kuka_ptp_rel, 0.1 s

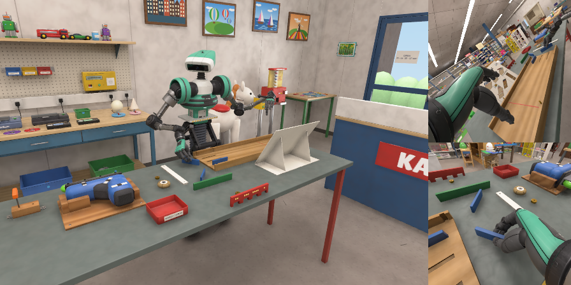R joints -17 38 13 114 16 -56 80, 460 -415 45, 45 30 -84, 55 -84 0, 6, tips 15 35 124, 24 55 125, 6 55 125, -10 41 57, -21 40 52. L joints -2 39 38 106 106 -87 -55, 397 363 241, 32 -47 -82, -47 68 -57, 96, tips 15 12 123, 21 -106 124, 4 -106 125, -13 -107 122, -28 -104 102. Torso joints 339. Base. Camera 1751 -1271 697, -73 60 -33, 63 78 2

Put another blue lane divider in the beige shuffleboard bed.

R: PTP_REL {A1 0.51, A2 0.83, A3 -0.39, A4 1.35, A5 0.54, A6 -1.25, A7 -0.70}
R: GRIP(0.0)
